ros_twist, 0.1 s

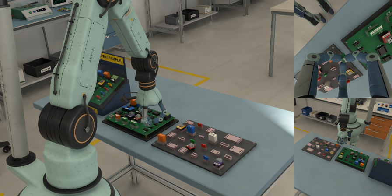R 367 81 67, 1 0 -100, 93 36 0, 12, tips 0 -13 132, 12 7 132, -12 7 132. Base. Camera -464 -789 740, 62 66 -43, 69 -71 -9

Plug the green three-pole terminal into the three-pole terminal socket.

twist: {linear: {x: 0.007, y: 0.220, z: 0.000}, angular: {x: 0.01, y: -0.01, z: 1.53}}
gripper: {position: 0.000}
thumb: {thumb_x: 0.000, thumb_y: 0.000, thumb_z: 0.000}
index: {index_x: 0.000, index_y: 0.000, index_z: 0.000}
middle: {middle_x: 0.000, middle_y: 0.000, middle_z: 0.000}
cmd_vel: {linear: {x: 0.000, y: 0.000}, angular: {z: 0.00}}
